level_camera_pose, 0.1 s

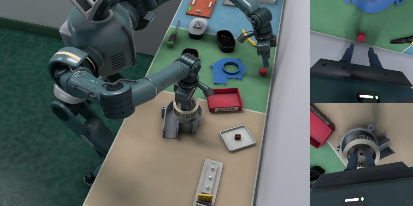R 93 980 829, 0 100 0, -43 0 -90, 22. L 440 985 1078, 29 95 -8, 27 0 96, 43. Base. Camera 1062, -2 76 65, 100 2 0
R523745457500600500457500410022 L610746520529595492527500596043 B500500500

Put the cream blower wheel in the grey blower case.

R524748458500600500457500410019
